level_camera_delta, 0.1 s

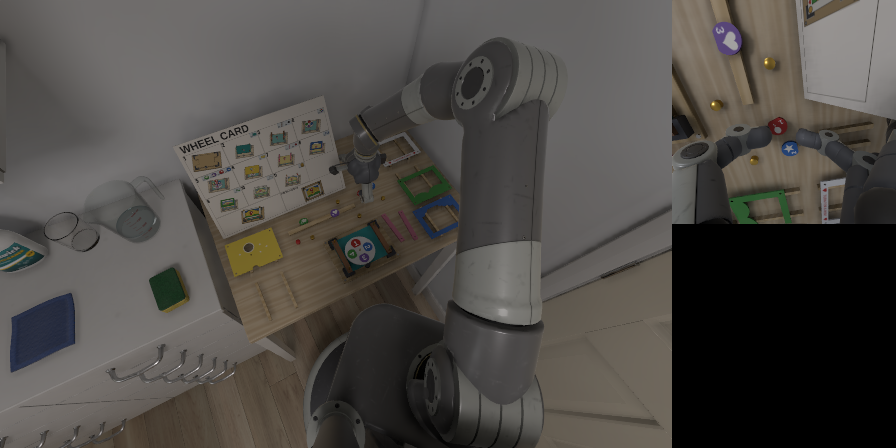R 78 833 572, -1 100 5, -25 -5 97, 28, tips 0 -27 158, 30 124 157, 0 24 160, -30 123 159. Base. Head 20 62. Camera 860, 0 88 47, 100 0 0

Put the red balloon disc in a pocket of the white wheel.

R502503498501501500499t500500500m500500500r500502498 B500500500
